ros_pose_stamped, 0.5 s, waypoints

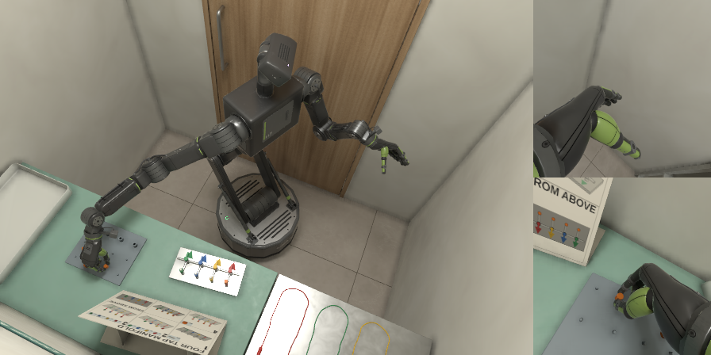R 21 -831 38, 20 9 -98, 39 -92 0, 2, tips 15 35 124, 16 60 125, 7 44 67, -10 41 59, -21 40 54. L 521 278 184, 82 -30 -49, -29 -95 9, 96, tips 15 12 123, 21 -106 124, 4 -106 125, -13 -107 122, -28 -104 102. Base. Camera 757 -723 1542, -35 36 -86, 68 73 3
right_pose: {position: {x: 0.0215, y: -0.8311, z: 0.0382}, orientation: {x: -0.974, y: -0.196, z: -0.109, w: 0.022}}
right_gripper: {position: 0.0022}
right_thumb: {thumb_x: 0.0150, thumb_y: 0.0346, thumb_z: 0.1241}
right_index: {index_x: 0.0157, index_y: 0.0596, index_z: 0.1253}
right_middle: {middle_x: 0.0066, middle_y: 0.0439, middle_z: 0.0667}
right_ring: {ring_x: -0.0095, ring_y: 0.0409, ring_z: 0.0594}
right_little: {little_x: -0.0212, little_y: 0.0398, little_z: 0.0539}
left_pose: {position: {x: 0.5207, y: 0.2781, z: 0.1841}, orientation: {x: 0.858, y: -0.104, z: 0.491, w: 0.113}}
left_gripper: {position: 0.0960}
left_thumb: {thumb_x: 0.0150, thumb_y: 0.0120, thumb_z: 0.1231}
left_index: {index_x: 0.0211, index_y: -0.1057, index_z: 0.1242}
left_middle: {middle_x: 0.0040, middle_y: -0.1062, middle_z: 0.1253}
left_ring: {ring_x: -0.0126, ring_y: -0.1069, ring_z: 0.1215}
left_little: {little_x: -0.0282, little_y: -0.1044, little_z: 0.1022}
base: {forward: 0.0000, left: 0.0000, turn_left: 0.000}

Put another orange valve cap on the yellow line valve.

right_pose: {position: {x: 0.0215, y: -0.8311, z: 0.0402}, orientation: {x: -0.973, y: -0.201, z: -0.109, w: 0.023}}
right_gripper: {position: 0.0000}
right_thumb: {thumb_x: 0.0155, thumb_y: 0.0412, thumb_z: 0.1222}
right_index: {index_x: 0.0167, index_y: 0.0533, index_z: 0.1234}
right_middle: {middle_x: 0.0065, middle_y: 0.0438, middle_z: 0.0664}
right_ring: {ring_x: -0.0096, ring_y: 0.0413, ring_z: 0.0592}
right_little: {little_x: -0.0211, little_y: 0.0405, little_z: 0.0529}
left_pose: {position: {x: 0.5209, y: 0.2782, z: 0.1839}, orientation: {x: 0.858, y: -0.102, z: 0.491, w: 0.111}}
base: {forward: -0.0002, left: -0.0002, turn_left: -0.001}
